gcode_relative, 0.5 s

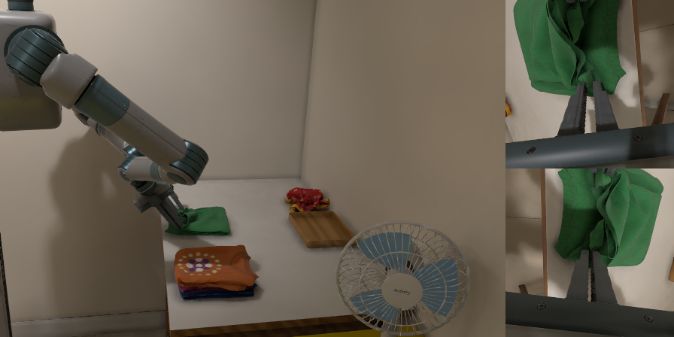R 485 5 817, 57 -7 -82, 78 -27 57, 5. L 526 135 817, 54 -20 -82, -79 23 -57, 13. Base. Camera 18 -1463 1539, 43 85 -32, 90 -43 5

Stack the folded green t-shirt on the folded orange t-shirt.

T1 G91 G1 X-6.3 Y1.8 Z0.0 A0.0 B-0.8 C0.0 S21.9
T2 G91 G1 X-7.3 Y1.5 Z-0.2 A0.3 B-0.4 C0.0 S22.2
